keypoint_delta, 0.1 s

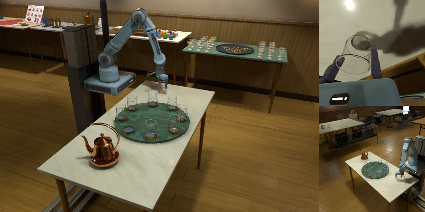R 6 761 1792, 0 100 0, -60 0 80, 72. Base. Camera 827, 0 47 88, 100 0 0

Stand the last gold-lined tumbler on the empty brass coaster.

R500500500491500512509500488 B500500500
